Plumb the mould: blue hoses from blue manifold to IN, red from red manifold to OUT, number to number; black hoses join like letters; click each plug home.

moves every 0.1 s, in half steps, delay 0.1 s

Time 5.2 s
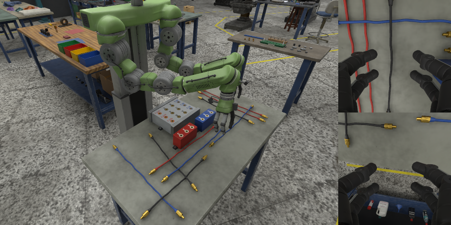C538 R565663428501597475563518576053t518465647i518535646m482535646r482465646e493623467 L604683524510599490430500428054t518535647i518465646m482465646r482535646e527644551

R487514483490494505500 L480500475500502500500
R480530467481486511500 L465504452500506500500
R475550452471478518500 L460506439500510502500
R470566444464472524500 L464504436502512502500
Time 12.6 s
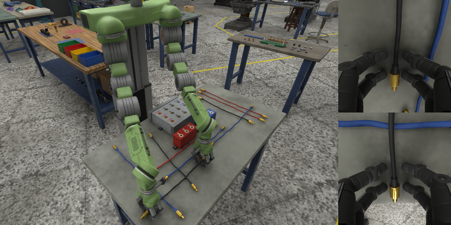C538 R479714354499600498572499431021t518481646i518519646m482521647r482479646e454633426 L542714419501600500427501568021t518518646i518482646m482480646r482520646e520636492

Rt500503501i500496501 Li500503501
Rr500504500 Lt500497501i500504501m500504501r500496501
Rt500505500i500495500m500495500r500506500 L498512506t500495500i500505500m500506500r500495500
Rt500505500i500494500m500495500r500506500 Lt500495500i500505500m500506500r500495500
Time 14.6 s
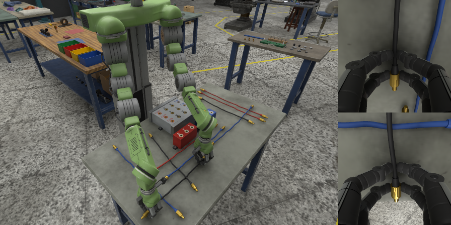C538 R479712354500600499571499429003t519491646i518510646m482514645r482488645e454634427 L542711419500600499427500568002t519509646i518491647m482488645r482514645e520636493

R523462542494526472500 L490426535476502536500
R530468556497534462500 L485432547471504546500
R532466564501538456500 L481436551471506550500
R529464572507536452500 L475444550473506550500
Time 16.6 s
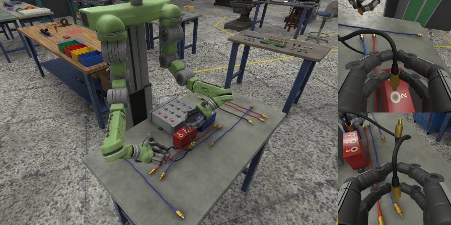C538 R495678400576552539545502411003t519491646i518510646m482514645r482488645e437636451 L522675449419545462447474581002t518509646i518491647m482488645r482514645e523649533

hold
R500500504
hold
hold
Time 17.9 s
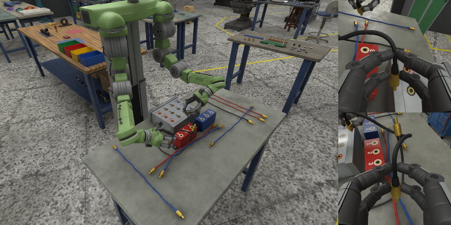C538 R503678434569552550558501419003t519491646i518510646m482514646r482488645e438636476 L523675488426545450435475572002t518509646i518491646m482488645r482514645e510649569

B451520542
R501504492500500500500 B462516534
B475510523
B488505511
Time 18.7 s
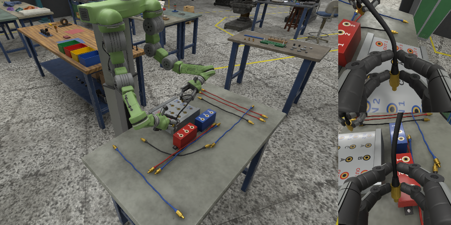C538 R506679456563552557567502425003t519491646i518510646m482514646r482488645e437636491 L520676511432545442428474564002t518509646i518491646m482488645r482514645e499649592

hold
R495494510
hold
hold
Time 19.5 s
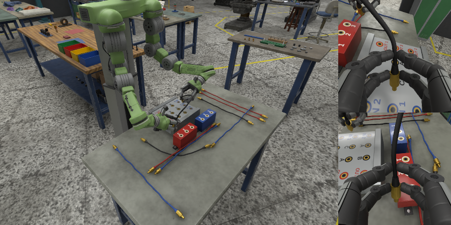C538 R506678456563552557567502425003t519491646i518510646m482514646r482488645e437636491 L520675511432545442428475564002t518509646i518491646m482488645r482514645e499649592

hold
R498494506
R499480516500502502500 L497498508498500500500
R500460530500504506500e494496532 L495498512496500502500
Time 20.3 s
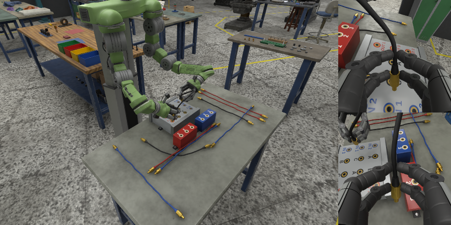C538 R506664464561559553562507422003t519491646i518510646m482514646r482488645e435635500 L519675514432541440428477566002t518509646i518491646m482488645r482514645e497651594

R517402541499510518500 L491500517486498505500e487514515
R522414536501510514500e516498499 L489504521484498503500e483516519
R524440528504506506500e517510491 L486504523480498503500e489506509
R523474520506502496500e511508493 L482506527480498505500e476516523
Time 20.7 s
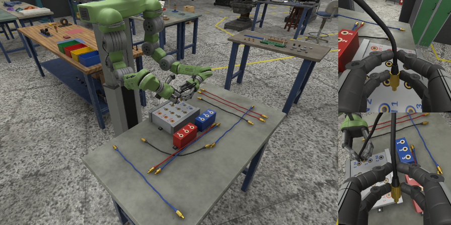C538 R510645472558566548554512417003t519491646i518510646m482514646r482488645e436633503 L517675518432533435428482567002t518509646i518491646m482488645r482514645e494652597

R517506509509500487500 L482502529480498505500
R512536505511498479500 L482502531480496505500
R502558504514494469500 L484498529480496503500
R493570508516492465500 L486500527482498503500
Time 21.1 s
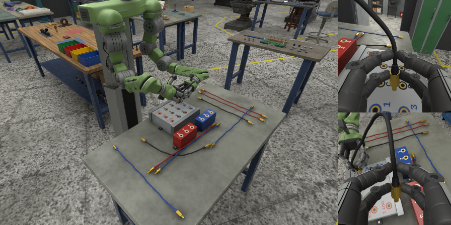C538 R514648474564556552556512418003t519491646i518510646m482515646r482488645e436637503 L514675523433520429426490567002t518509646i518491646m482488645r482514645e488656602

R485576511516494463500 L488500525484498503500
R481576515517494461500 L488500525484498505500
R474572522519494461500 L490498523484498505500
R470568530518494463500 L491500521486498505500
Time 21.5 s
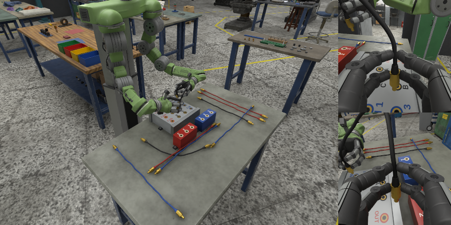C538 R511663476573530562563506423003t519491646i518510646m482514646r482488645e432648507 L512675528434510426425496566002t518509646i518491646m482488645r482514645e484657605

R469562538518496465500 L489504515488498505500
R475556544516498469500 L487508509490498505500
R491546544511498479500 L480514495492498503500
R511536541507498488500 L475520480
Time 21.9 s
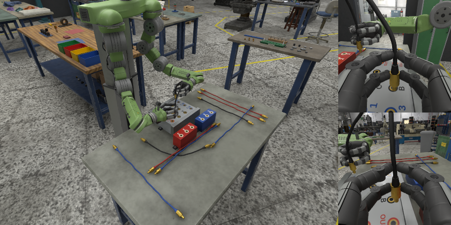C538 R506675484575504565566501424003t519491646i518510646m482514646r482488645e429655512 L510676531435501424424499565002t518509646i518491646m482488645r482514645e481659607

R528528538 L470524468498500500500
R532522534 L470520466
R521510521500500500500 L477512478i500555441
R507502509
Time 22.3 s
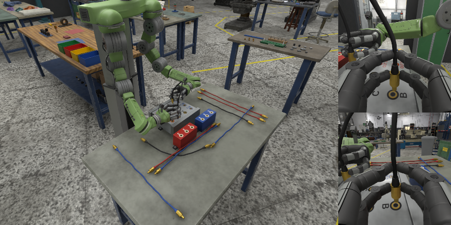C538 R511681492575500566566500425003t519491646i518510646m482514646r482488645e429658514 L504681524435500424424500565002t518509646i518491646m482488645r482514645e479660607

hold
hold
hold
L500498500
R498498500
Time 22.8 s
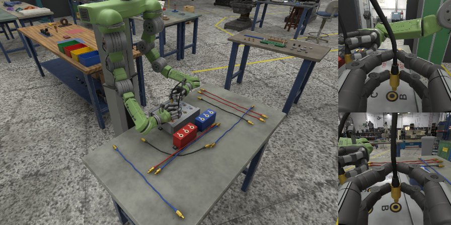C538 R512681492575500566566500425003t519491646i518510646m482514646r482488645e429658515 L503681524435500424424500565002t518509646i518491646m482488645r482514645e478661607

R498496500
hold
hold
hold
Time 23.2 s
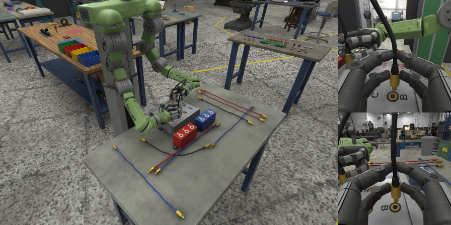C538 R512680492575500566566500425003t519491646i518510646m482514646r482488645e429658515 L504681524435500424424500565002t518509646i518491646m482488645r482514645e479661607

R500508504500500502500 L502506502
R500516506 L504512502498500500500
R498518506500500502500 L504514502
R498514504 L502512502
R498514502 L500514502i500555442
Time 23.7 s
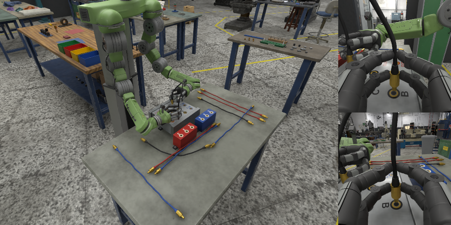C538 R512684492575501566566501425003t519491646i518510646m482514646r482488645e429659515 L505683524435499424424501565002t518509646i518491646m482488645r482514645e480661606

R498514502 L498516502
R498516502 L498516502
R500514502 L498516502
R498512502
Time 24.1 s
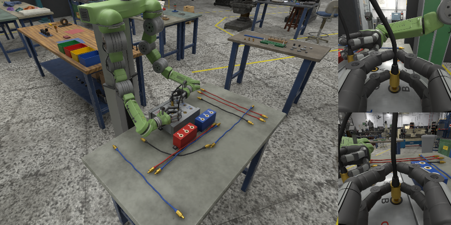C538 R512686492575501566566501425003t519491646i518510646m482515646r482488645e429660514 L505686524435499424424501565002t518509646i518492646m482488645r482514645e481662606

Re495516508
hold
hold
hold
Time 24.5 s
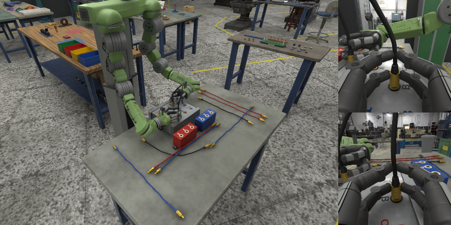C538 R512687492575500566566501425003t519491646i518510646m482515646r482488645e429661514 L505687524435499424424501565002t518509646i518492646m482488645r482514645e481662606

R500512502498500504500 L498514500502500498500
R500522500 L498524500504500496500
R500530500498500506500 L498532500m500554447
R502538500498500506500 L498538498506502498500
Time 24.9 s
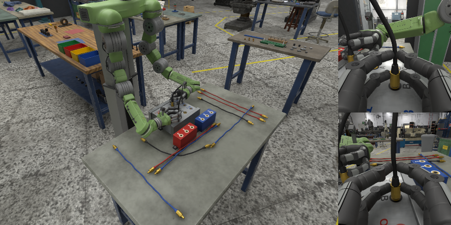C538 R512688492575501566566500425003t519491646i518510646m482514646r482488645e429661513 L505687524436499423423502564002t518509646i518492646m482488645r482514645e481662606

L500532496506502498500
R504536500
hold
R500526498 L500528498
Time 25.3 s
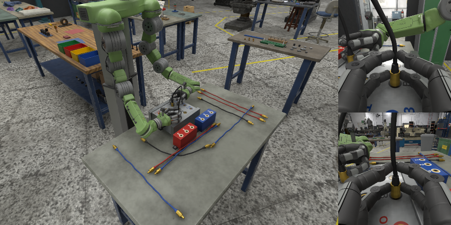C538 R512689492575502566566499425003t519491646i518510646m482514645r482488645e430661513 L505688524436500423423503564002t518509646i518492646m482488645r482514645e482662605

R498512500502500504500 L500514500504502502500
R496500500504500502500 L498502502502502502500
R496494500 L498496502
R496492500 L498494504500500500500
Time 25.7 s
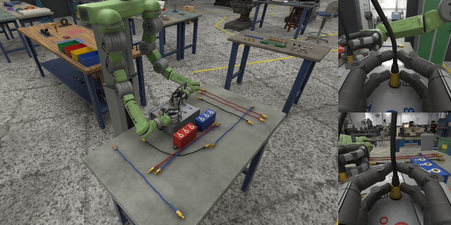C538 R512689492575502566566501424003t519491646i518510646m482514645r482488645e429661514 L505688524435499424424501565002t518509646i518492646m482488645r482514645e481662606

L498494504
R496492500500500498500
L498494502500500500500
R496492500
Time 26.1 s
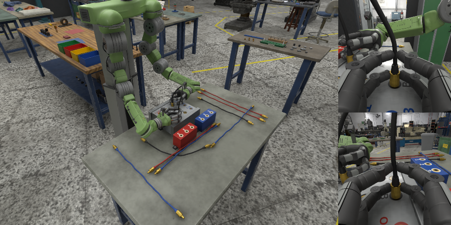C538 R512689492575502566566502425003t519491646i518510646m482514645r482488645e429661514 L505688524435499424424501565002t518509646i518492646m482488645r482514645e481662606

Rt500543464i500444442m500446449r500553449 Lt500455463i500555443m500554448r500446449
Rt500531478i500455463m500456467r500542468 L498494504t500467477i500544464m500543467r500456467
R494492500t500501496i500488491m500488493r500509494 L500494504t500498495i500510492m500510493r500489493
Rt500477501i500521500m500517501r500480501 Lt500523500i500477500m500481501r500518501
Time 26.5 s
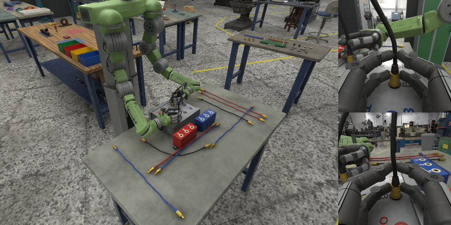C538 R512689492575502566566502425003t519491646i518510646m482515646r482488645e429661514 L505688524435499424424501565002t518509646i518492646m482488645r482514645e480662606

R492492497t500473501i500528500m500522501r500475501 L501494508t500526500i500471501m500476501r500522501
R479492487t500473502i500532501m500525501r500473501 L511496521t500527501i500468502m500473502r500524501
R468496474t500489501i500515501m500513501r500487501 L524498534t500510501i500485501m500487501r500512501
R462490463496498502500t500499500i500503500m500503500r500497500 L535492540504502500500t500501500i500496500m500497500r500503500
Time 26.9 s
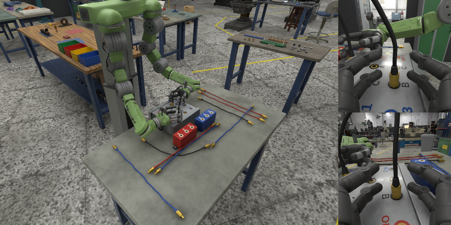C538 R509687490575501566566501425056t518464646i518536646m482536646r482464646e429660513 L506687527435499424424501565056t518537646i518465646m482465646r482535646e482662606

R464482462492494503500m500498500r500502501 L537486543510504499500i500502500r500498500
R482472465484490505500i500498500 L530480534520504495500t500498500
R504466470474486506500 L519476523529502492500
R522464473467484508500r500501500 L509476515535502492500
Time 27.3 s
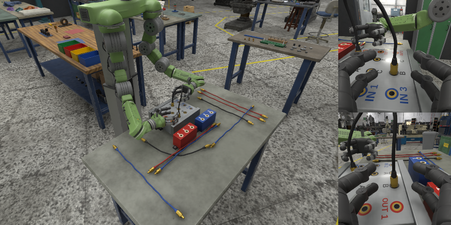C538 R504683482572509569569497428055t518465647i518536646m482536647r482464647e430657507 L514684534434508425424496565055t518535646i518465646m482464646r482536646e484658607

R534464474465484510500 L505480510539500491500
R542470473463482512500 L504486506543496491500
R546474473461480511500 L502488502547494491500
R546478475461480511500 L502492502547492489500
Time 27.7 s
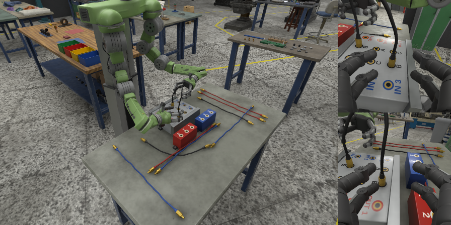C538 R511678477562531572578485440055t518465647i518535646m482536647r482465647e438652498 L515681536437533430423482561054t518535647i518465646m482464646r482535646e482654607

R546482475459480509500 L502494502547488489500
R546486475459480509500 L500496502547484489500
R544490475461480509500 L500498502547482489500
R542492477461480509500 L500500504547480489500
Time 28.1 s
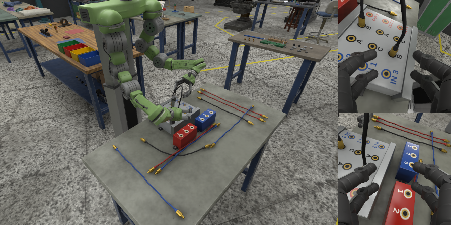C538 R521675471548555568588476458055t518465647i518535646m482536647r482465647e448646490 L516681536447560440416469545054t518535647i518465646m482464646r482535646e480650607

R542494477461480511500 L500502504545480487500
R542494477461480511500 L502502504543478487500
R540496477463478510500 L502504504541474485500
R538498476463476510500 L502504506539472485500
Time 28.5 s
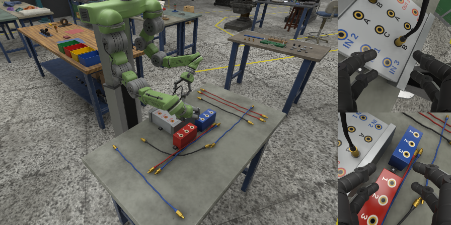C538 R528675466535573559594474476055t518465647i518535646m482536647r482465647e456641487 L516682537459579454409466523054t518535647i518465646m482464646r482535646e478648606

R536498476463478512500 L502504506537472482500
R536498474463478512500 L503502508535472482500
R534496474463476510500 L503502510533472480500
R534494474465476510500 L503500510529472480500
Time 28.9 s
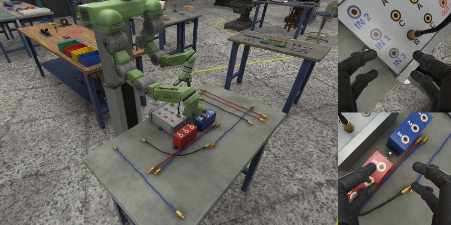C538 R537675459518590540598479502055t518465647i518535646m482536647r482465647e470634484 L518683539479594474403476492054t518535647i518465646m482464646r482535646e476645606

R534494474467478510500 L505498512525472480500
R536490472469480510500 L505496514521474479500
R536488470471482508500 L505496516517476481500
R532486472478486507500 L505494514511482485500
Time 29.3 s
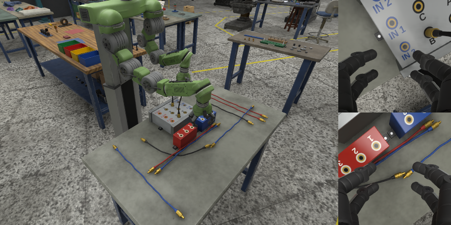C538 R544674452506597522597489521055t518465647i518535646m482536647r482465647e480629483 L520683541497599488405494471054t518535647i518465646m482464646r482535646e475644606

R526488476484490505500 L505494512507486488500
R515492487
Re506492498 Le502514496
R498498502
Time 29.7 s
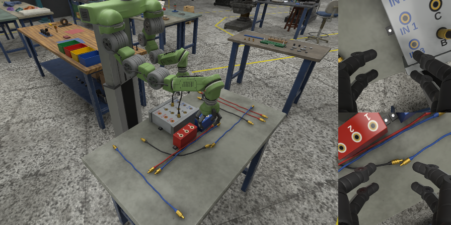C538 R549673448502599513596495528055t518465647i518535646m482536647r482465647e485625483 L521682543504600493407501463054t518535647i518465646m482464646r482535646e474644607

hold
hold
hold
hold
hold
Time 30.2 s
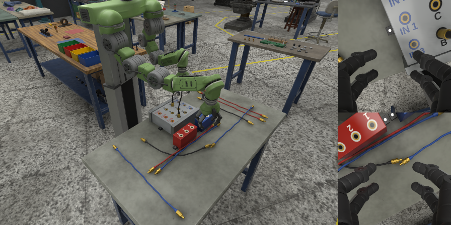C538 R549673448502599513596494528055t518465647i518535646m482535647r482465647e485624483 L521682543504600493407501463054t518535647i518465646m482464646r482535646e475645606

L498500502
R496500504
hold
L500500502
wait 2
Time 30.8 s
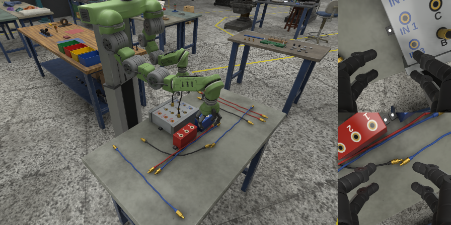C538 R549673448502599513596494528055t519465647i518535646m482535647r482465647e484625483 L521683543504600493407501463054t518535647i518465646m482464646r482535646e475645606

B502501503
B509504510
B520508521
B530512532
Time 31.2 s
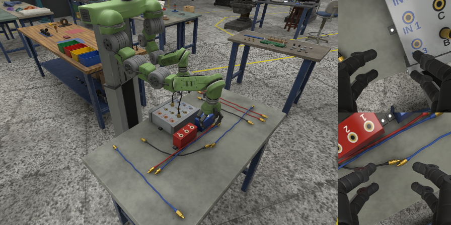C538 R555672451503599513595493530055t518465647i518535646m482535647r482465647e491625484 L525682545505600493408502460054t518535647i518465646m482464646r482535646e478646607

B539516542
B545519549
B549521553
B550522554
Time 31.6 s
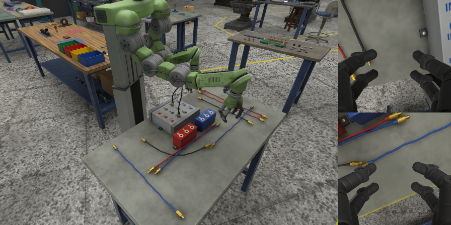C538 R586673464500599513591494541055t518465647i518535646m482535647r482465647e513625489 L546683555505600494413501450054t518535647i518465646m482464646r482535646e488646610

R494494504 B549522553
B546520550
B540517544
B532514536
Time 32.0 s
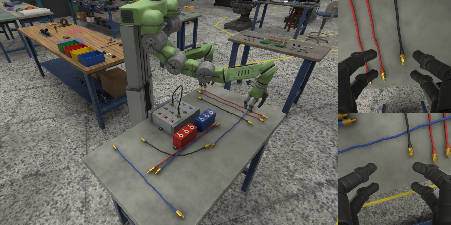C538 R627673490498599513583494555055t518465647i518535646m482535647r482465647e554625504 L572683573506600494423501436054t518535647i518465646m482464646r482535646e508645619

B523510526
B513505514
hold
hold
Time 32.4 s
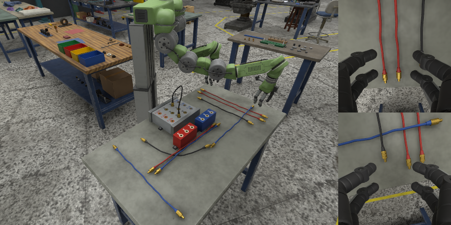C538 R639673500497599512580495560055t518465647i518535646m482535647r482465647e565625510 L579683580506600494426501433054t518535647i518465646m482464646r482535646e512645622

hold
hold
hold
hold
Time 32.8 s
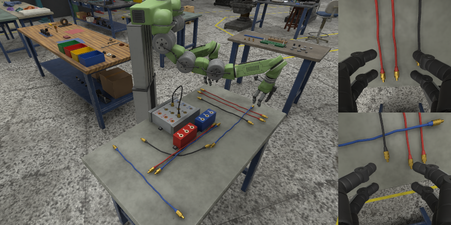C538 R637673499498599513580494559055t519465647i518535646m482535647r482465647e565625509 L578682579507600495426501433054t518535647i518465646m482464646r482535646e513646622

hold
hold
hold
L494498500
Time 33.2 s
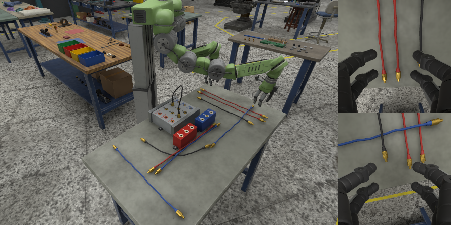C538 R638673499498599513580494559055t518465647i518535646m482535647r482465647e565625509 L578683579506600495426501433054t518535647i518465646m482464646r482535646e513646622

R494500502 L494500500
R489518507498500500500 L484510493502498502500
R479538513494498500500 L471520484
R469556518490494497500 L458532475504496506500
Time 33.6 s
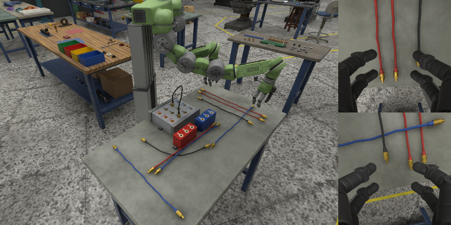C538 R636675500498599512580495559055t518465647i518535646m482535647r482465647e564626510 L576684578506600496426501432054t518535647i518465646m482464646r482535646e512646622

R463562522486492495500 L448538471503494508500
R458566523484492495500 L442538468505492508500
R459562521486494497500 L444534468506492506500
R467558516490496497500 L456534473506494504500
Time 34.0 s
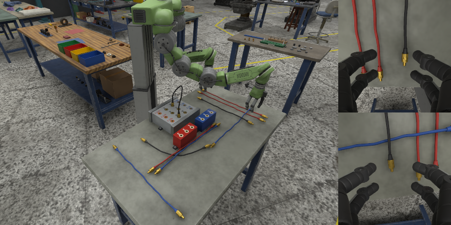C538 R629688504500600502577498564055t518465647i518535646m482535647r482465647e556640515 L566692572501600499430500429054t518535647i518465646m482464646r482535646e510646623

R479550509 L471532480502496504500
R490530503498498500500 L487522491500498502500
R496510502
hold
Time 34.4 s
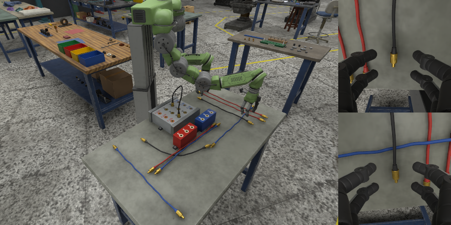C538 R625697505501600499576500565055t518465647i518535646m482535647r482465647e550648518 L561697568499600501431500427054t518535647i518465646m482464646r482535646e510647623

hold
hold
hold
hold
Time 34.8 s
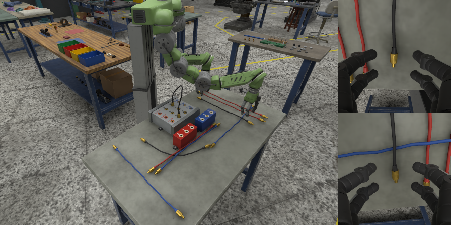C538 R625697505501600499576500565055t518465647i518535646m482535647r482465647e549648518 L561697568499600501431500427054t518535647i518465646m482464646r482535646e509647623

R500498500
hold
hold
hold
R498516498500498500500t500505500i500495500m500495500r500506500 L500518500t500495500i500505500m500505500r500495500
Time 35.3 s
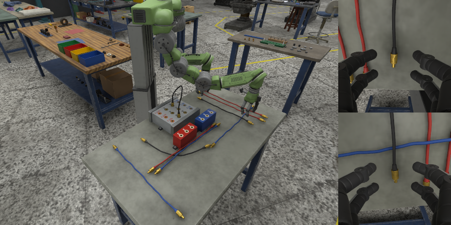C538 R626697505501600499576500565055t519465647i518535646m482535647r482465647e550648518 L561697568499600501431500427054t518535647i518465646m482464646r482535646e509647623

R500534496500496500500t500511500i500489500m500489500r500511500 L500536498500502500500t500489500i500511500m500511500r500489500
R502550494498496500500t500512500i500488500m500488500r500512500 L502550498t500488500i500512500m500512500r500488500
R502554494498494498500t500507500i500493500m500493500r500503499e498506500 L502554498500504500500t500496500i500504500m500504500r500496500e502532498
R500552496t500512496i500482495m500482494r500519494 L502552500t500487496i500518495m500519495r500481495
